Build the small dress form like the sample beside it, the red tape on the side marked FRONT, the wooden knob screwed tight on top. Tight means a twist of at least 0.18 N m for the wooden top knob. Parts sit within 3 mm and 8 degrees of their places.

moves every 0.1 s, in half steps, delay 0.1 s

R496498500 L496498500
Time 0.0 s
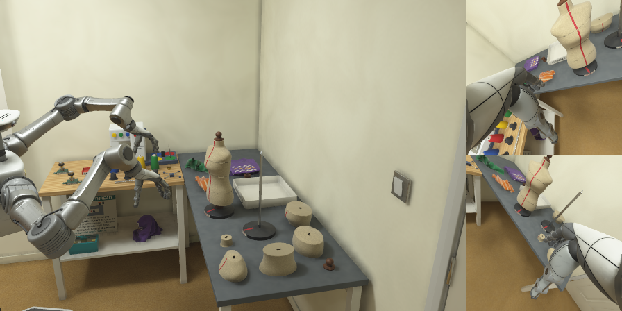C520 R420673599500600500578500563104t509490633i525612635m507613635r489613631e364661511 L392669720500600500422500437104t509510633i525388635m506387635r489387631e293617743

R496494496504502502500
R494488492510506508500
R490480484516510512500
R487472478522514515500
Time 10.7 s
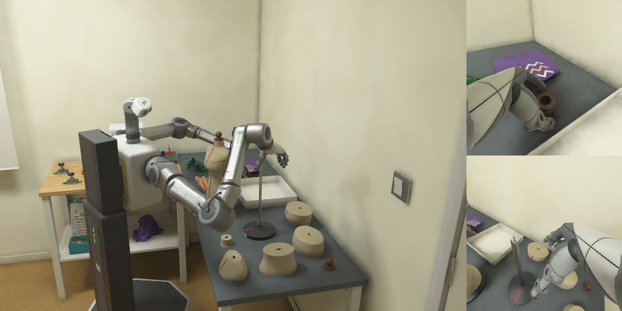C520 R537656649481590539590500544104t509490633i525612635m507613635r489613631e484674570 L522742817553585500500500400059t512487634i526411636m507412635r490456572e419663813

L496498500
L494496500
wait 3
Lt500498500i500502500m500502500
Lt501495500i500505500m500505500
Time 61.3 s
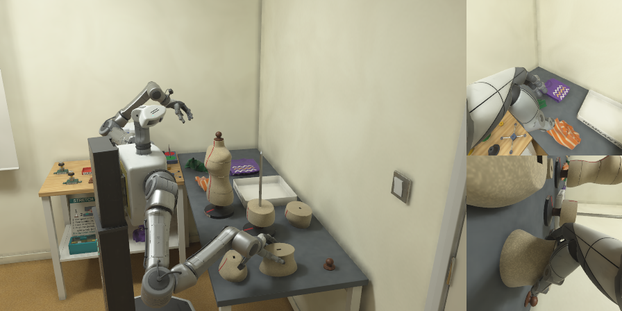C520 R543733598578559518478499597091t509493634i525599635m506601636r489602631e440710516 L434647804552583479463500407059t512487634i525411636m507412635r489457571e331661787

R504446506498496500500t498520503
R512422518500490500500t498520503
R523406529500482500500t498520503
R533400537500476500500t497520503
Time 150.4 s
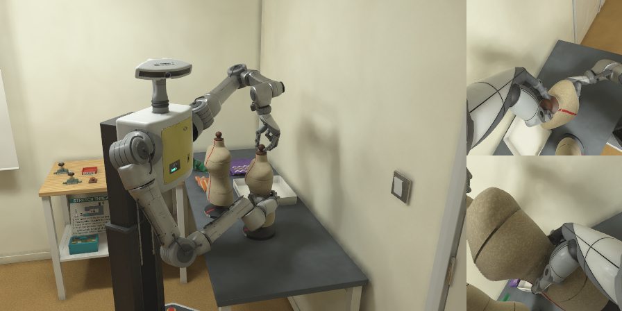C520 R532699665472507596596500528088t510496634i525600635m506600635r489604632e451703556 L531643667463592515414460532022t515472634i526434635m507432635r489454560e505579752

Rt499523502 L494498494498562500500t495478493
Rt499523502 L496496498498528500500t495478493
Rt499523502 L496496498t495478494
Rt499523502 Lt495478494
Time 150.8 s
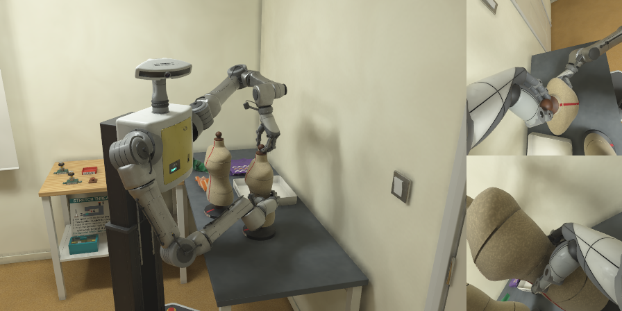C520 R532699665472507596596500528088t510496634i525600635m506600635r489604632e451703556 L531643667473592529437460567022t515472634i526434635m507433635r489454560e505580752

Rt499523502 Lt495479494i498510497
Rt499523502 Lt497490497i499505498m500504498
Rt499523502 Lt500500499i500500499m500500501
Rt499523502 Lt500501500i500499500m500499500
Rt499523502
Rt499523502 Lt500501500i500499500m500499499
Rt499523502 Li500499500m500499500
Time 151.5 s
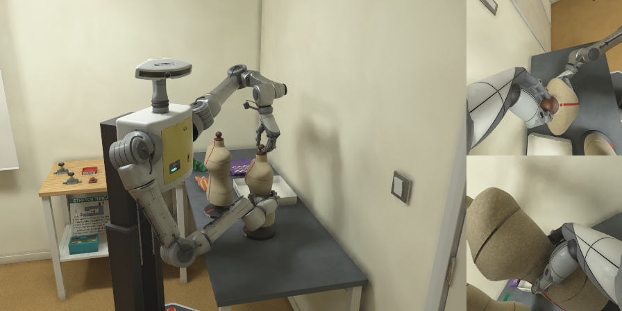C520 R532699665472507596596500528088t510496634i525600635m506600635r489604632e451703556 L531642667473592529437461567027t514474634i526432635m507430635r489454560e505580752

Rt499523502 Lt499504500i500494500m500494500r500501501
Rt498522502 Li500492500m500493500r500502505
Rt498522502 Lt500502500m500495500r500501506
Rt498522502 Lt500499500r500501506
Rt498522502i500482500 L498498502498482496500t500497500r500501506
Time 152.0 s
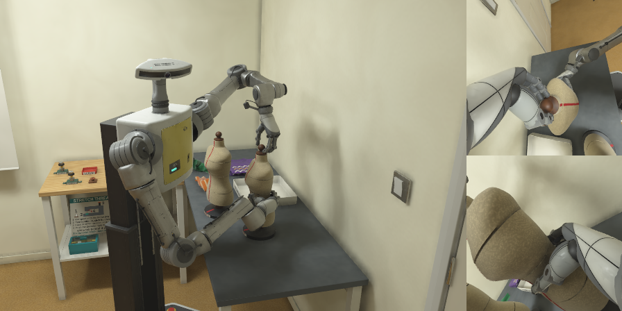C520 R532699665472507596596500528088t510496634i525600635m506600635r489604632e451703556 L531642667473592529437461567037t514478634i526425635m507424635r489455564e505580752

Rt498522502 L500496504494454494500
Rt498522502 L500496506494424494500r500501503
Rt498522502i499482500 L500496508498402496500
Rt498522502 L500498508502388498500
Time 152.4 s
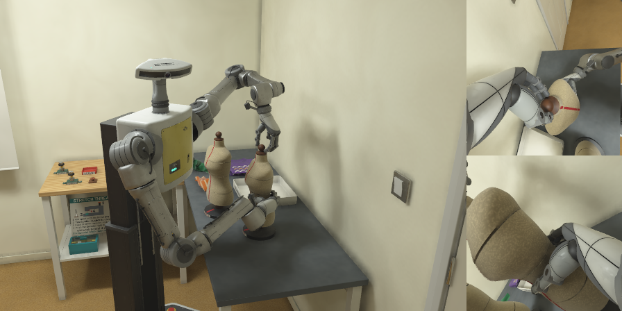C520 R532699665472507596596500528088t510496634i525600635m506600635r489604632e451703556 L532642667469593517419464546035t514475634i526424635m507424635r489457570e502580754

Rt498522502 L498498506502384500500
Rt498522502 L496498506502386500500
Rt498522502 L494498508502386500500
Rt498522502 L492498508502384500500e537488473
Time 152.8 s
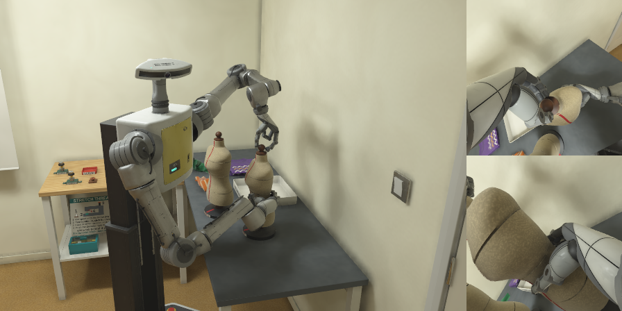C520 R532699665472507596596500528088t510496634i525600635m506600635r489604632e451703556 L532642668466593489410464474035t514475634i526424635m507424635r489457571e506579751

Rt498522502 L490498506502384500500
Rt498522502 L488498504502386500500
Rt498522502 L488500502502386502500
Rt498522502 L486498502502384502500
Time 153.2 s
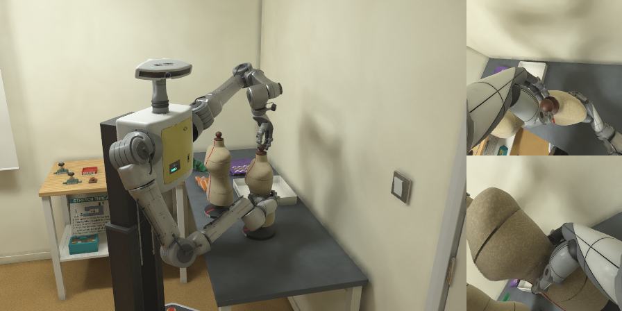C520 R532699665472507596596500528088t510496634i525600635m506600635r489604632e451703556 L532642669485593468458464416035t514475634i526424635m507424635r489457571e513577746

Rt498522502 L486498500502384502500
Rt498522502 L486498496502386500500e518494488
Rt498522502 L486498494500386500500
Rt498522502 L486498494500384500500
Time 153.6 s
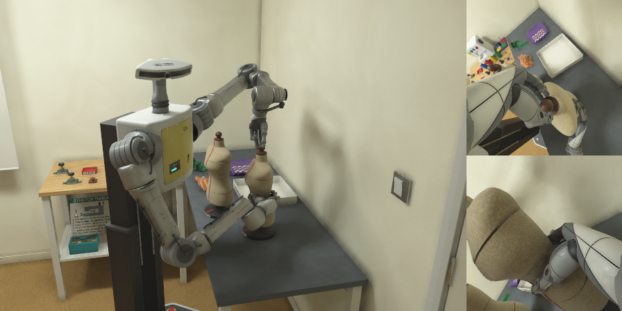C520 R532699665472507596596500528088t510496634i525599635m506600635r489604632e451703556 L531642669513594467533465412035t514475634i526424635m507424635r489457571e518577743

Rt498522502 L488498492500384502500
Rt498522502 L492498490498386502500
Rt498522502 L494498490498386500500
Rt498522502 L494498490498384500500
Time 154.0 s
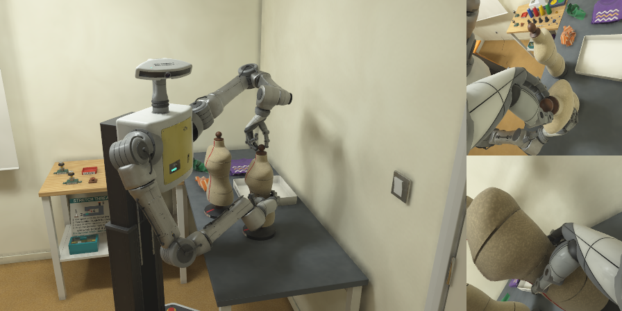C520 R532699665472507596596500528088t510496634i525599635m506600635r489604632e451703556 L530642669533594487587465464035t514475634i526424635m507424635r489457571e518578743

Rt498522502 L494498490500384500500
Rt498522502 L498498488498386500500
Rt498522502 L502498488498386500500
Rt498522502 L502498490498386500500
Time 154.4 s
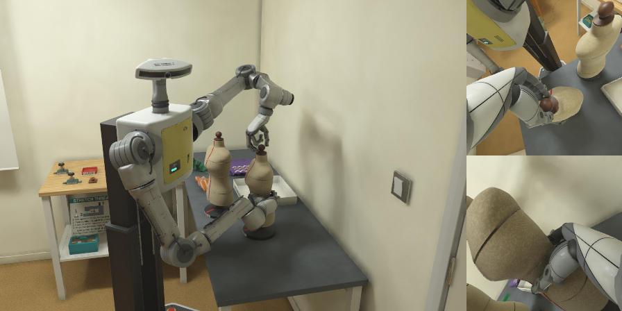C520 R532699665472507596596500528088t510496634i525599635m506600635r489604632e451703556 L530642668532594516585465539035t514475634i526424635m507424635r489457571e514579746

Rt498522502 L504498492498384500500
Rt498522502 L504498494498394498500
Rt498522502 L504498496498410498500
Rt498522502 L502498496500440498500
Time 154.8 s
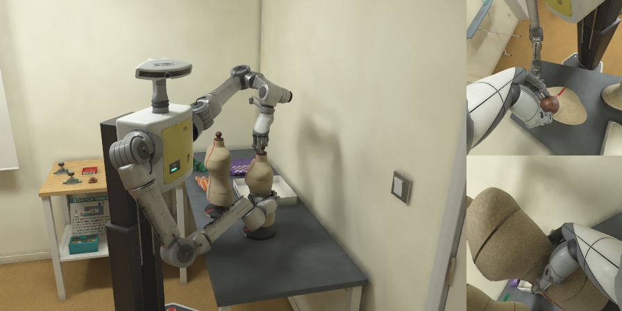C520 R532699665472507596596500528088t510496634i525599635m506600635r489604632e451703556 L530642667511594533531465588035t514475634i526424635m507424635r489457571e508580751

Rt498522502 L498498496500472500500
Rt498522502
Rt498521502
Rt498522502 L496498500m500501500
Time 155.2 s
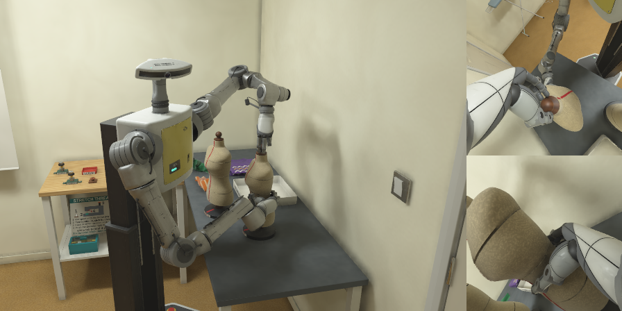C520 R532699665472507596596500528088t510496634i525599635m506600635r489604632e451703556 L531642667501594535506465593035t514475634i526424635m507424635r489457571e506580752

Rt498521502 Lt500497500i499504500m500504500
Rt498521502 Lt501496500i499505500m500505500
Rt498521502 Lt501496500i500505500m500505500
Rt498521502 Lt500501500i500505500m500505500
